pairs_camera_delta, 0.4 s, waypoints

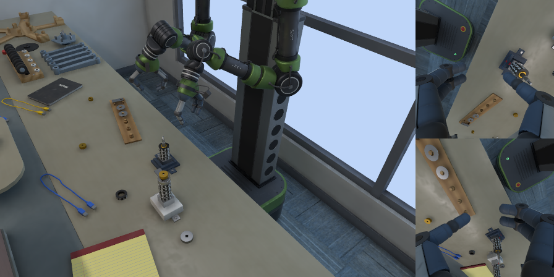R -229 -192 1310, -2 78 63, 99 -9 13, 46, tips 0 -32 129, 12 31 130, -12 31 130. L -67 -79 1189, 0 78 63, -54 52 -66, 63, tips 0 41 139, 12 -39 141, -12 -39 141. Base. Camera 848, 1 -78 -63

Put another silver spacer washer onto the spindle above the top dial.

R: position x=-48 y=-126 z=+134 rotation rx=+0.2 ry=+20.5 rz=+16.0 grip=+1 thumb thumb_x=+0 thumb_y=+0 thumb_z=+0 middle middle_x=+0 middle_y=+0 middle_z=+0 | L: position x=-144 y=-31 z=+110 rotation rx=+0.1 ry=+14.1 rz=+12.1 grip=-1 thumb thumb_x=+0 thumb_y=+0 thumb_z=+0 index index_x=+0 index_y=+0 index_z=+0 middle middle_x=+0 middle_y=+0 middle_z=-1 | base forward=+0 left=+0 turn_left=+0.0
